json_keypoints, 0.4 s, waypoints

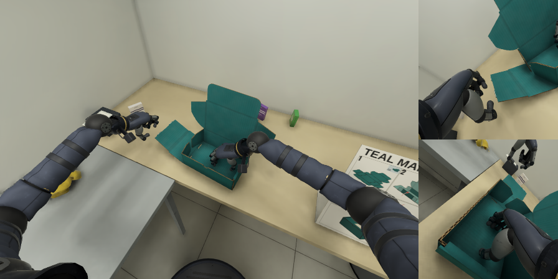R 525 -7 17, 1 1 -100, 31 95 1, 59, tips 11 9 123, 20 83 125, 4 82 125, -13 83 121, -27 85 109. L 605 302 112, 26 -14 -95, -85 43 -30, 19, tips 17 -23 107, 17 -71 108, 6 -43 74, -10 -40 66, -21 -39 59. Base. Head 6 49. Camera 123 9 644, 66 7 -75, 10 -99 0
{"right": {"points": [523.5, -7.4, 136.5, 513.2, -44.3, 16.2, 537.2, 30.7, 16.9], "thumb": [11.0, 8.9, 123.3], "index": [19.8, 83.0, 124.9], "middle": [3.9, 82.2, 124.7], "ring": [-12.5, 83.1, 121.4], "little": [-27.4, 85.2, 109.4]}, "left": {"points": [573.3, 318.6, 226.7, 588.3, 310.2, 106.4, 621.7, 293.2, 118.1], "thumb": [16.5, -22.8, 106.8], "index": [16.7, -70.9, 107.7], "middle": [6.3, -43.3, 74.0], "ring": [-9.7, -40.2, 65.9], "little": [-21.3, -39.0, 59.2]}, "base": [0.0, 0.0, 0.000], "head": [0.105, 0.855]}

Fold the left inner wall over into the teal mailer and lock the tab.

{"right": {"points": [520.8, -11.1, 113.6, 508.8, -46.9, -6.5, 531.7, 25.3, -6.4], "thumb": [15.4, 11.3, 124.3], "index": [21.0, 82.1, 125.5], "middle": [3.9, 82.5, 125.4], "ring": [-12.5, 82.9, 121.3], "little": [-27.3, 85.4, 109.3]}, "left": {"points": [612.0, 361.9, 210.2, 593.6, 340.5, 89.9, 646.5, 315.4, 101.0], "thumb": [14.6, -8.1, 117.8], "index": [15.7, -82.6, 116.7], "middle": [6.3, -43.3, 74.2], "ring": [-9.6, -40.3, 65.3], "little": [-21.0, -39.0, 59.2]}, "head": [0.102, 0.853]}
